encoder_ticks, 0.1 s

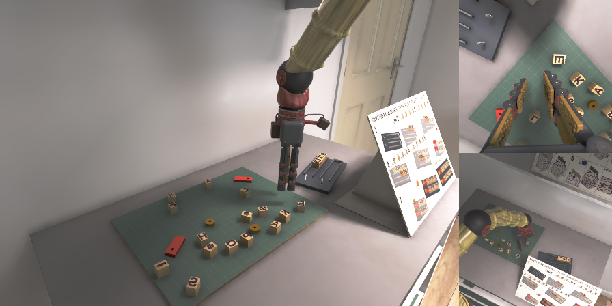R joints 24 31 30 79 -1 40 -59, 613 -260 72, 1 -1 -100, -58 81 -1, 31. Torso joints 244. Base. Camera 307 345 445, 59 -70 -40, -77 -64 -1
2320,2400,2386,2947,2041,2498,1378,31,244,0,0,2048

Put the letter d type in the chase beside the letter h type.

2279,2376,2398,2976,2045,2486,1154,31,244,0,0,2048
